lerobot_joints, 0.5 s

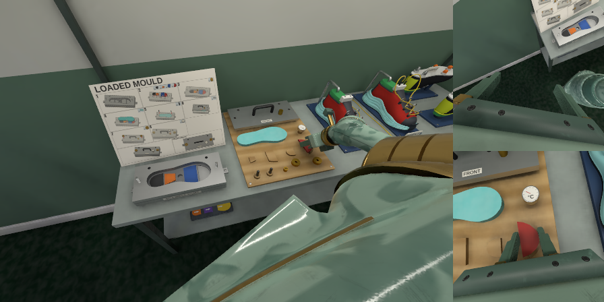R joints -42 50 30 100 66 -50 -155, 298 -602 23, 50 -17 -85, -32 -95 0, 37. L joints 37 105 -8 137 -98 78 -37, 365 324 399, 53 -20 -83, -77 -53 -36, 110. Torso joints 390. Base. Head -37 52. Camera 109 -45 589, 49 -37 -79, -60 -80 0
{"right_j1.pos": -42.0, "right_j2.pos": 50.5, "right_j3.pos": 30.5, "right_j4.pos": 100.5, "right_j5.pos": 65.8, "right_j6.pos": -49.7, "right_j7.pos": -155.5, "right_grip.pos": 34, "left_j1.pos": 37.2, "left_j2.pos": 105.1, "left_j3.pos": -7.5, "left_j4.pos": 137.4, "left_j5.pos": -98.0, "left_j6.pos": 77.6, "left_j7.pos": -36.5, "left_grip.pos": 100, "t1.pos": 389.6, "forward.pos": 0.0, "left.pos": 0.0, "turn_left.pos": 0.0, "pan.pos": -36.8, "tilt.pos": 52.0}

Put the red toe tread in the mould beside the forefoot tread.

{"right_j1.pos": -46.2, "right_j2.pos": 51.8, "right_j3.pos": 37.7, "right_j4.pos": 116.8, "right_j5.pos": 64.9, "right_j6.pos": -64.1, "right_j7.pos": -137.6, "right_grip.pos": 25, "left_j1.pos": 37.0, "left_j2.pos": 105.1, "left_j3.pos": -7.5, "left_j4.pos": 137.4, "left_j5.pos": -98.2, "left_j6.pos": 77.5, "left_j7.pos": -36.4, "left_grip.pos": 100, "t1.pos": 390.5, "forward.pos": 0.1, "left.pos": 0.0, "turn_left.pos": 0.0, "pan.pos": -36.8, "tilt.pos": 51.9}
